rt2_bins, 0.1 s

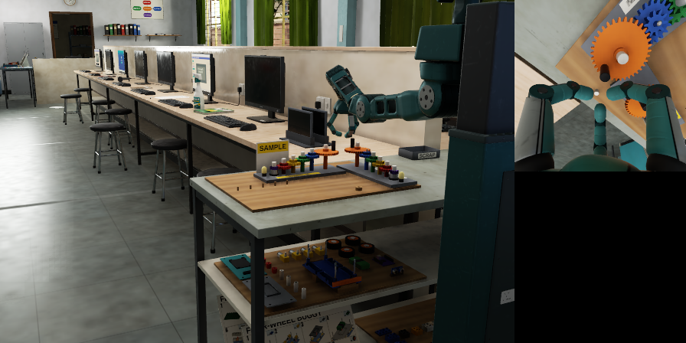R 696 -104 897, 4 1 -100, -32 95 0, 22, tips 0 -20 136, 17 10 136, -17 10 136. Base. Camera -960 968 1241, 89 -38 -24, -40 -92 0

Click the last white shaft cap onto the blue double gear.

0 135 133 124 126 125 159 214 128 128 128 128 128 128 128 128 128 128 128 128
